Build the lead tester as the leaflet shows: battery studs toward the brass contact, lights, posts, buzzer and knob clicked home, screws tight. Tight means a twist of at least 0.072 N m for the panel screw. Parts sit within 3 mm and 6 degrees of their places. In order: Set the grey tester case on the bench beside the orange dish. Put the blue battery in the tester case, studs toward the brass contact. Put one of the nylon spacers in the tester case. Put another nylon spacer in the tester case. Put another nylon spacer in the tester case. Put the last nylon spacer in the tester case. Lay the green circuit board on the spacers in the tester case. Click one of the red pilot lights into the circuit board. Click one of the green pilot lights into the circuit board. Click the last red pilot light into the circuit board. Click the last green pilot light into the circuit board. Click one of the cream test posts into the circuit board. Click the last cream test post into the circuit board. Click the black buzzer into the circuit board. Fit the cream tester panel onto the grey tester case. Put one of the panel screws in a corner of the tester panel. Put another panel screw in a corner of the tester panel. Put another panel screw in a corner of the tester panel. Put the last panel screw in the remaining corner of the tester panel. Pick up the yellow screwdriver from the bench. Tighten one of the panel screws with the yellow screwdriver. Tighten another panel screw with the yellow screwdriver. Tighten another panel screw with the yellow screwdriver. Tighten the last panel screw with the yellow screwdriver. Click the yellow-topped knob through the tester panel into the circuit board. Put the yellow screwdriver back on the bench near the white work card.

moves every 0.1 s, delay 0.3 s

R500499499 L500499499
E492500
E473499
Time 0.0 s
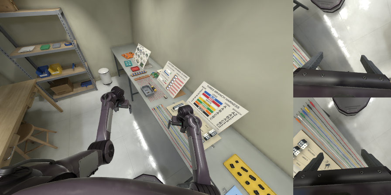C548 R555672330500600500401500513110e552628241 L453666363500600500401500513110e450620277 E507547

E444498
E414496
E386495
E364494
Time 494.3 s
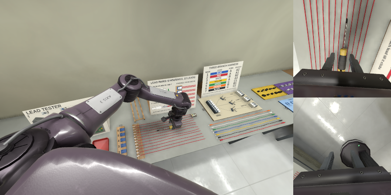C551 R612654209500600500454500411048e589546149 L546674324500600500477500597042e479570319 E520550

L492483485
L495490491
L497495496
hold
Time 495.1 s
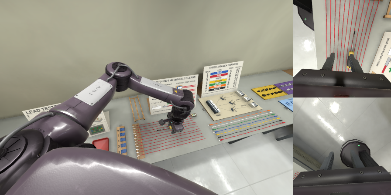C551 R612654209500600500454500411048e589546149 L539657311500600500477500597042e472562324 E520550

L499500499
hold
L499500499
hold
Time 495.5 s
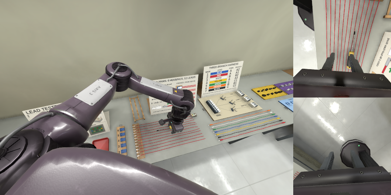C551 R612654209500600500454500411048e589546149 L539657311500600500477500597042e472562324 E520550

hold
hold
hold
hold
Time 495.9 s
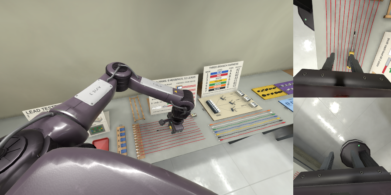C551 R612654209500600500454500411048e589546149 L539657311500600500477500597042e472562324 E520550

done
